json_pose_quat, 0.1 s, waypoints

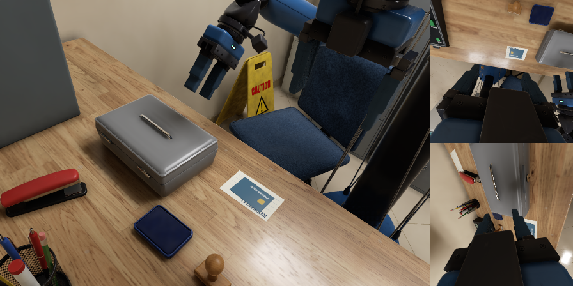R 584 -380 174, 64 1 -77, -77 2 -64, 48. L 631 -92 319, 0 0 -100, 0 -100 0, 94. Camera 989 13 533, -57 -47 -67, -69 72 7
{"right": {"position": [0.584, -0.380, 0.174], "rotation": [0.247, -0.657, 0.672, -0.237], "gripper": 0.048}, "left": {"position": [0.631, -0.092, 0.319], "rotation": [0.000, 1.000, 0.000, 0.000], "gripper": 0.094}}

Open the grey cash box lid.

{"right": {"position": [0.559, -0.409, 0.146], "rotation": [0.306, -0.636, 0.639, -0.307]}, "left": {"position": [0.632, -0.093, 0.319]}}
